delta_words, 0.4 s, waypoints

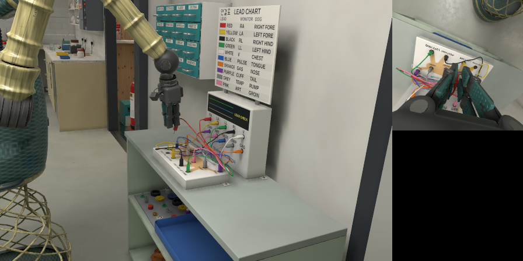R -76 356 1290, 9 98 18, -51 -11 85, 11. Base. Camera 1328, 1 29 96, 100 -4 0

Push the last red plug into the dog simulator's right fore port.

R left 34 down 30 away 77 tipaway 3 ccw 5 tipright 15 close 11 B500500500
